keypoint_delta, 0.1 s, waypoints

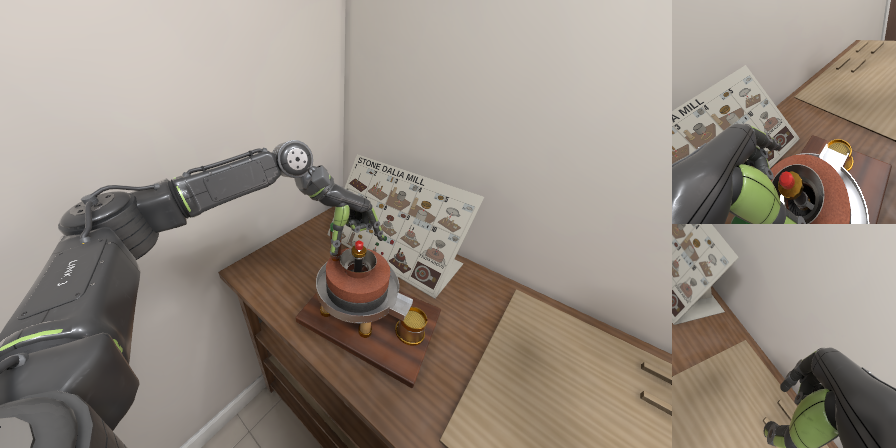R 480 294 219, 0 100 0, 38 0 92, 24, tips 15 20 124, 15 74 125, 6 43 74, -10 40 66, -21 39 59. L 47 379 458, 14 95 -27, -92 2 -39, 68, tips 15 9 124, 15 -104 124, 6 -44 74, -10 -40 66, -22 -39 59. Base. Head 28 36. Camera 618, 0 58 81, 100 0 0

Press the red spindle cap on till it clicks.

R500500499500500501500500501t500500500i500500500m500500499r500500500l500500500 L503489464481511550473513547t500499500i500501500m500500500r500500500l500500501 B500500500
